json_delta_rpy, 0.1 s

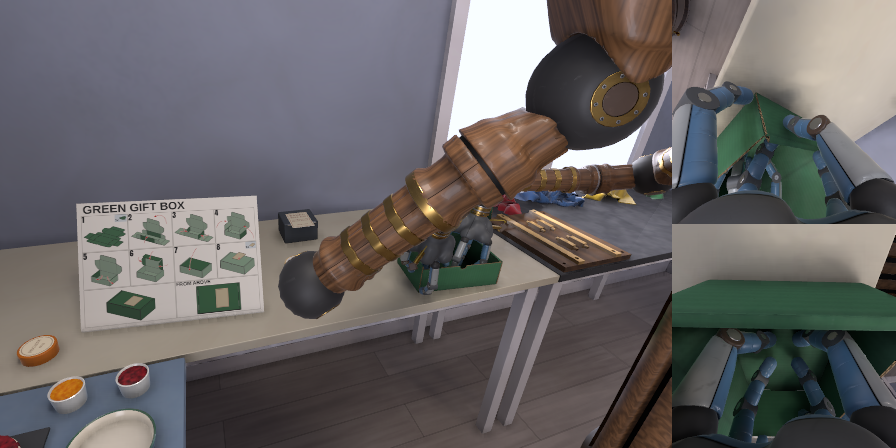R 555 -51 25, 3 19 -98, -63 77 13, 39, tips 0 -29 178, 30 0 179, 0 30 179, -30 0 179. L 532 110 62, 45 -7 -89, 16 99 0, 10, tips 0 12 180, 70 0 179, -1 -18 176, -84 0 179. Base. Camera -239 662 632, 84 -32 -44, -34 -94 4

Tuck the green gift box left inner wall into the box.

{"right": {"grip": 0.25}, "left": {"position": {"x": -0.8, "y": 0.3, "z": -1.1}, "rotation": {"roll": 0.1, "pitch": 0.3, "yaw": 0.3}, "grip": 0.00}}
